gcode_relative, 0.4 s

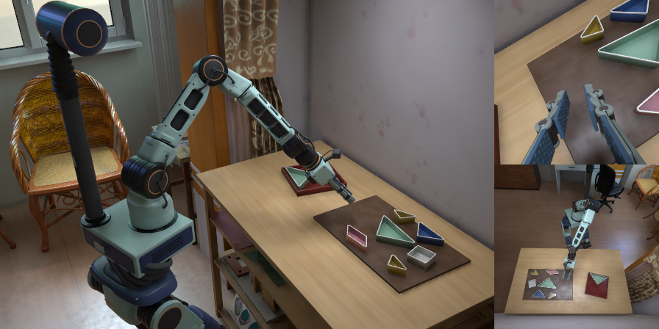R 592 -336 97, 50 -43 -75, -66 -75 -1, 26. Base. Camera -702 -1068 1009, 65 60 -47, 66 -75 -5

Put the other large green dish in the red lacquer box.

G91 G1 X-31.7 Y-77.4 Z-3.2 A-0.3 B-0.2 C-15.7 S26.0
